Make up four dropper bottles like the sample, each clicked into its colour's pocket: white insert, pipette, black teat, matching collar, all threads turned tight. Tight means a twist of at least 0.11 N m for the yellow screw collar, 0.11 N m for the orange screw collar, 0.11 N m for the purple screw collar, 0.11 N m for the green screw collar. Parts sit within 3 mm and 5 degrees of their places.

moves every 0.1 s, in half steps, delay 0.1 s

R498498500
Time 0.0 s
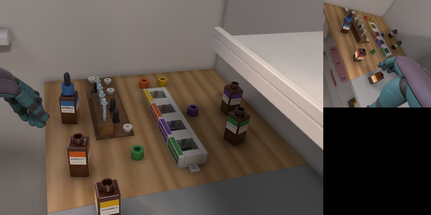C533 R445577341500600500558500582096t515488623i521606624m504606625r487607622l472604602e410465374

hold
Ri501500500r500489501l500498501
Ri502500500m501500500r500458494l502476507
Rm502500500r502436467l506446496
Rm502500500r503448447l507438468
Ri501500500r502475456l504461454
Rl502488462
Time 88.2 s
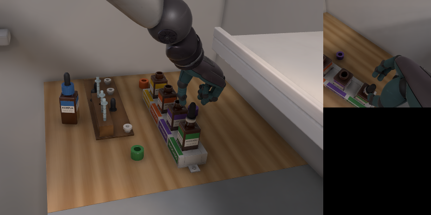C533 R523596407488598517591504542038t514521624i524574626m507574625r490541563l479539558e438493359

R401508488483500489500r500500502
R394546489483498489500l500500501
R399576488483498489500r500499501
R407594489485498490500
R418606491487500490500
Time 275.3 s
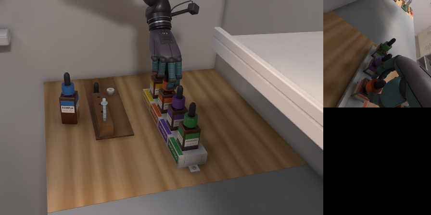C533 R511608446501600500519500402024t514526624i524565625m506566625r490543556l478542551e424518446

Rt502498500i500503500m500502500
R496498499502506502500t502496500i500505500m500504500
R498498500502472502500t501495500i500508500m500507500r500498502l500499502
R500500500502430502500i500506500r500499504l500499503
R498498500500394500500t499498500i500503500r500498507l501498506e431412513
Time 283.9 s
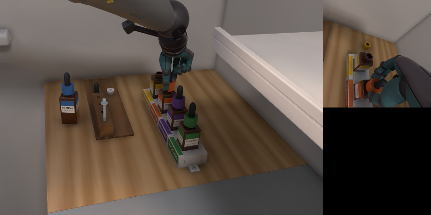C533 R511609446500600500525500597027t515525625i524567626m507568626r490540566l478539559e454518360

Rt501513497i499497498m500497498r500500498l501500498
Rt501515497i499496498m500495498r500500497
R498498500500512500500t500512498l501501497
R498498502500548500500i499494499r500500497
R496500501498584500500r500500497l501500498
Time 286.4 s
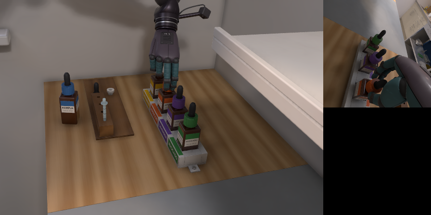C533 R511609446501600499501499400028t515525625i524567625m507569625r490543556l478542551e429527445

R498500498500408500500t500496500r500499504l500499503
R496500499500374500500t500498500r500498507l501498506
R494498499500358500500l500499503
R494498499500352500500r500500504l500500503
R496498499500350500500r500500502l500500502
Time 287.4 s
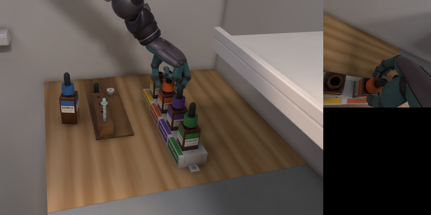C533 R511610446498600499600502499038t516520625i524573625m507573625r490540565l478540558e423495429

R500494502504408499500e599494297
R500492500504410499500
R502490500504408499500e594554280
R504488499504406499500e585582285
R504488499504396499500e578620300
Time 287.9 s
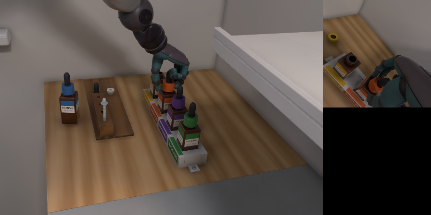C533 R510610446499600498580502560037t516521625i524573625m507573625r490541566l479539559e442494391

R504488499504388499500t499504500i500497500m500496500
R505488495504408499500t499505500i500495500m500495500
Rt500505500m500495500
R503494494504478499500t500505500i500495500m500495500
Rt500500499i500495500m500495500
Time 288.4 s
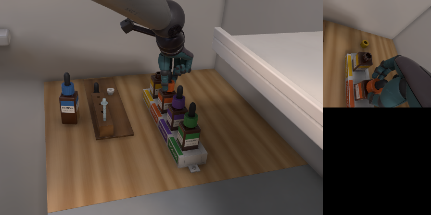C533 R511609446500600499529501596029t515524625i524569625m507569625r490541566l479539559e453516362

R498498500t500499500i500498500m500499500
Rt500506499m500498499
Rt501513497i499497499m500496498r500500497l500500498
Rt501517496i499494498m499493497
Rr500500497l501500497
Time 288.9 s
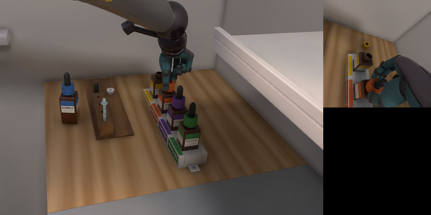C533 R511609446500600500526500596026t515526624i524567626m507567626r490541565l479540559e454517360

Ri499493498m499492497r500500497
R498496502l501501498
Rr500500497l500500498
hold
Rm500493498r500501497l500500498
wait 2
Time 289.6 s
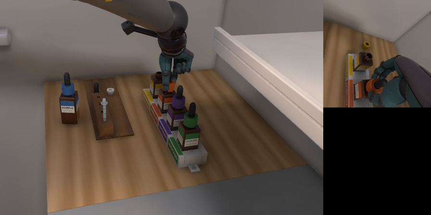C533 R511609446500600500526500596025t515526624i524566625m506567625r490541559l479540553e454517361

R496498501500540500500r500501498l500501498
R496500501500580500500
R494500501500604500500
R496498499500604500500t500515496r500501499l500501499
R498498498500596500500
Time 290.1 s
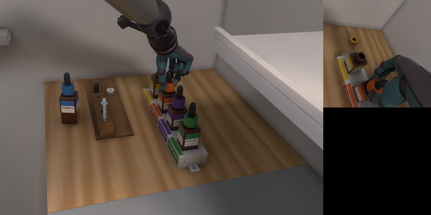C533 R511609446499600500561501579025t514526624i524566625m506567625r490542557l478541551e449505371

R498498498500592498500t503515496i499495499
R499498496500590498500e401462713
R499496496498590498500e396490706
R499496496498592498500e397516690
R499498496498606498500
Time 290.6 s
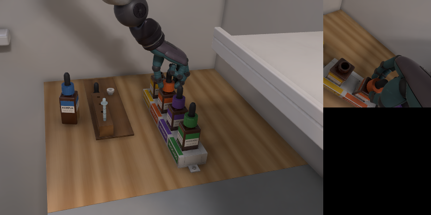C533 R511609446499600500596501529025t514527624i524566625m506567625r490543556l478542551e433491410

R499496496498622498500
R498496498498638498500e414594657
R498496498496646497500
R498496498496650497500
R498496500496650499500
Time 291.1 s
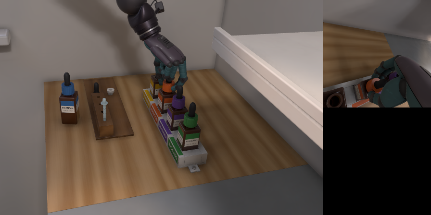C533 R511609446499600501584501445025t515527624i524567625m506567625r490543556l478542551e416504443

R496498499498650500500
R496498497500646500500t501512497m500493497
R494498497500610500500t501505499i500498499m500497499
R494496497500564502500t500499500i500501500m500501500
R494496497500524502500t500497500i500503500m500503500
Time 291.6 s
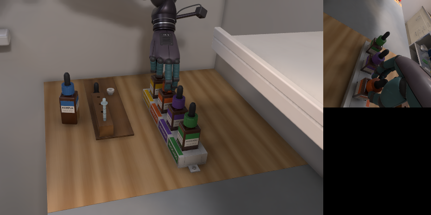C533 R511609446501600500505500400026t515526624i524567625m506568626r490543556l478542551e426527447

R496496497500502502500t500495500i500505500m500505500
R498498498500464502500t500495500i500505500m500505500r500499502l500499503
R500500498500422500500r500498506
R498500498500386500500l501498506
R496498497500368500500r500499503l501499504
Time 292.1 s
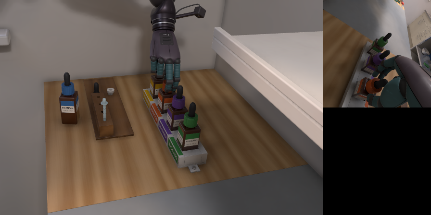C533 R511609446500600500522500402038t515521624i524573625m506573626r490541560l478541553e425526447

R496496497500360500500r500500502l500500503
R496498499500358500500r500500502l500500502
R496498499500358498500r500500503
R496500497500358498500
R496500499500370498500r500500502l500500501
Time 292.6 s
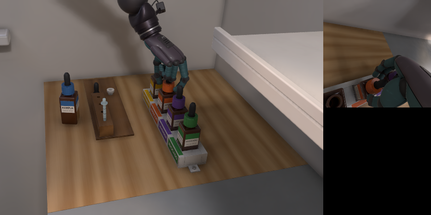C533 R511609446499600500592501461038t515520624i524573625m506574626r490541564l478540558e415505444

R496498499502382498500
R498496502502396498500
R498494502502402498500l501499501
R500492500503408496500e602500291
R502490500505410497500e597528287
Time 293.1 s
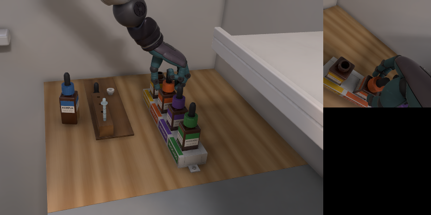C533 R510611446498600498593502536038t515520624i524573625m506574626r490541566l479539559e432492414

R502488500504406499500e591560284
R502488500504396499500e585598285
R504486499504400499500t500505500i500495500m500494499
R507486495507428497500
Ri500495500m500494500
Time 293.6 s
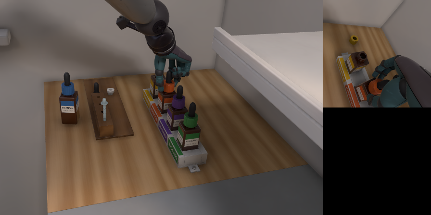C533 R510610447499600498551502586034t515522624i524571625m506571625r490541566l479539560e449503374

R500494498504488499500t500504500i500495500m500495500
R498496500502498500500t499501500i500495500m500495500
Rt499499500i500495500m500499500
Rt500503499i499499499m500499499
Rt501510498i499498499m500496498r500500499l500500499
Rt501513497i499496499m500494498r500500497l500500497
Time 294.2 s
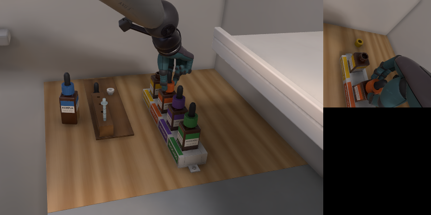C533 R511609446500600500543500590027t515524624i524566625m506567625r490541566l479539560e451510365

Rt501511498l501500497
R498498500500510500500t501513497i499493498m500493498r500500497
R496500501498542500500t501516496i499492498m500491497r500500497l501501497
R496502501498576500500t501517495i499491497
R496500499498594500500t501518495r500500497
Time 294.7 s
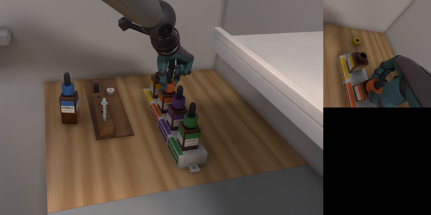C533 R511609446500600500553500585025t515526624i524565625m506566625r490540561l479540555e450508368

R496500497500598500500t502520494i498491497m499490496r500500497l500500498
R496498497500594498500t504522493m499488495l500500498e406442710
R497498495500592498500r499501497l500500498
R498498498500594498500i499490498l500501498
R498496498498598498500i499489497m500488496e391526701
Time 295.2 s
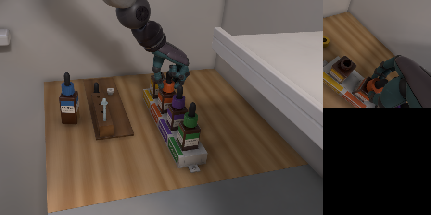C533 R511610446499600500593501537024t516527624i524566625m506566625r490541557l479540552e436492404

R498496498498604498500
R498496500498618498500t501520494r500502499l500501499
R498496500498632498500e425594642
R498496500496640497500
R498496500496644499500
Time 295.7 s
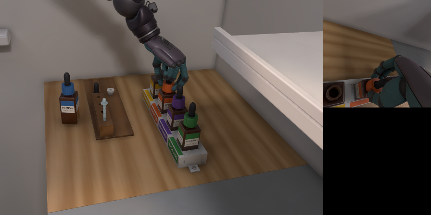C533 R511609446499600501592501460024t516527624i525566625m506566625r490543556l478542551e417501439

R496496499498644500500
R494498497498646500500
R492498497500646500500t508521494i498492498
R492498497500626502500t512521494m499487495
R490496496499584504500
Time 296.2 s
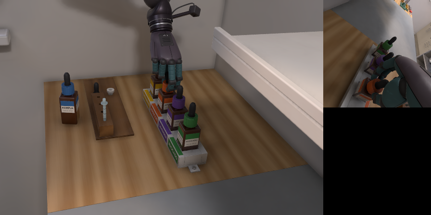C533 R512609446502600500517500401022t506528623i525563625m506567626r490543556l478542550e422523449

Rt517520494i497493497m499485494
Rt519521494
Rt521521494
Ri497489497m500489496
Rt513517495i497490497m500492497
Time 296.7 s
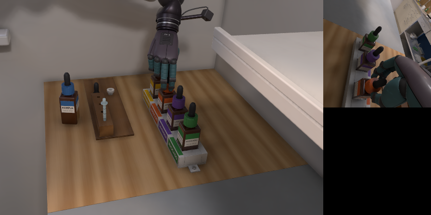C533 R510609446500600500491500400021t510528623i525566625m506564625r490543556l478542550e431531445

Rt505506499i499496499m500497499
R500496500t499499500i500501500m500501500
Rt499497500i500503500m500503500
R500494498t500495500i500504500m500504500
R498486498t503491500i499508499m500508499r500499502l500499501
R498472498t505493501i499507500m500509500r500498506l500498505
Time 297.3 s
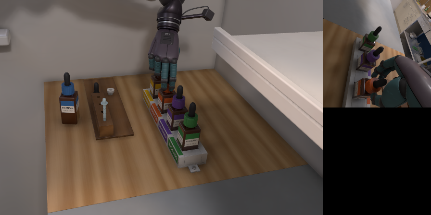C533 R511609446500600500490500400029t509525623i525570625m506568625r490543556l478542550e431531444

R496444499500498500500t505496501i499503500m500505500r500499505l500498504
R494418501500492500500t504504501i499496501m500496501r500499508l501498508
R487410506500480498500i499496500m500495500r500499506
R478418511500468500500i500495500m500495500l501500504
R471440514500458500500t501507499i500497499m500498499r500500501
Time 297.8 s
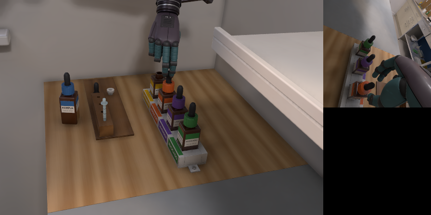C533 R510597447500600500496500400033t515523625i524571625m506571625r490540566l479538559e429525445

R469460515500454500500t500501500i500498500m500499500
R469478517500452500500
R469490517500450500500
R469498517498450500500
R467502517500450500500
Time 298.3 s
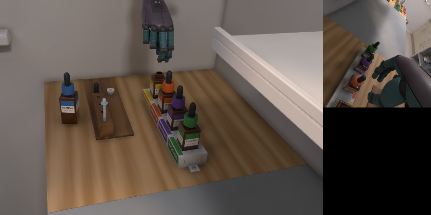C533 R504590451500600500528500404029t515525625i524569625m506569625r490540566l479539560e416512448

R467506517500450500500
R467510517500450500500
R469512517500450498500
R469514517500450498500
R469514517500450500500
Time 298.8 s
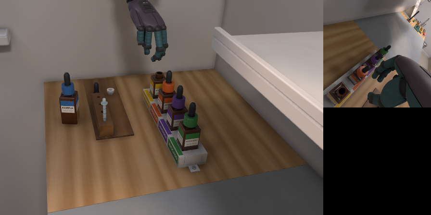C533 R498592455500600500559500420029t515525625i524569625m506569625r490540566l479539560e404503448

R467514517500450500500
R469516517500450500500
R469516517500450500500
R469516517500450500500
R469514517500450500500
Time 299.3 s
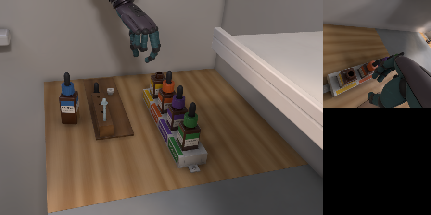C533 R492595459500600500583500445029t515525625i524569625m506569625r490540566l479539560e397497447

R469514515500450500500
R469514517502450500500
R469514517502448500500
R469514515502450500500
R469514515500450500500
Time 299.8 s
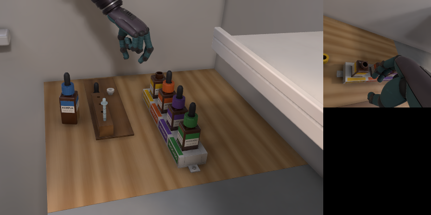C533 R486598463500600500597500477029t515525625i524569625m506569625r490540566l479539560e394491443

R469514515500450500500
R469514517500450500500
R469514517500450500500
R469516517502450500500
R469518517502450500500
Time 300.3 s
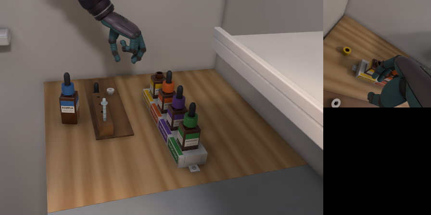C533 R480601466500600499599500512029t515525625i524569625m506569625r490540566l479539560e395487438

R469520515502450500500
R469524515500450500500
R469528517500450500500
R469534517500450500500
R471542518502450500500
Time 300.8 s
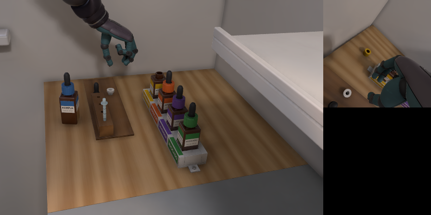C533 R474606470500600499589500545029t515525625i524569625m506569625r490540566l479539560e402484432

R471554516502450500500
R473572514502456500500e557540509
R476586512502462500500e548556530
R480580509502474500500e532558540
R489564502e521548536
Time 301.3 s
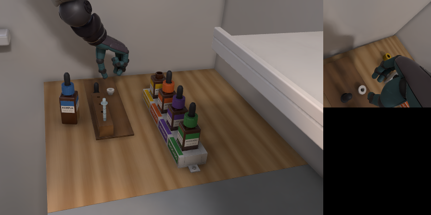C533 R468619474500600500571500570029t515525625i524569625m506569625r490540566l479539560e413489431

R496538499500494500500e510530524
R498518498e504516515
Re501506506
hold
hold
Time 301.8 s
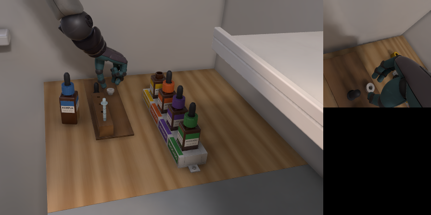C533 R467626474500600500568500573029t515525625i524569625m506569625r490540566l479539560e415496436

hold
hold
hold
R501500496
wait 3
R500498498
hold
hold
R500504498
R500510498
R500520498
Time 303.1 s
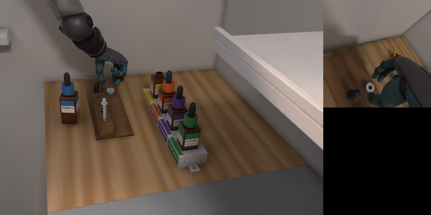C533 R468626474500600500568500573029t515525625i524569625m506569625r490540566l479539560e415496436

R498528498t500505500i500496500m500495500
R498528498i500495500
R498524498t500506500i500495500m500495500
R500514498t500505500i500495500m500495500
Rt500505500i500495500m500495500
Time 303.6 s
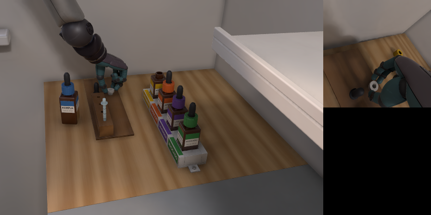C533 R468631474500600500568500573020t515529625i524565625m506565625r490540566l479539560e416500439

Rt500500499i500497500m500499500
Rt500505498i499499499m500499499
Rt501510497i499497499m500497498r500500497l500500498
Rl501500497
Rr500500497
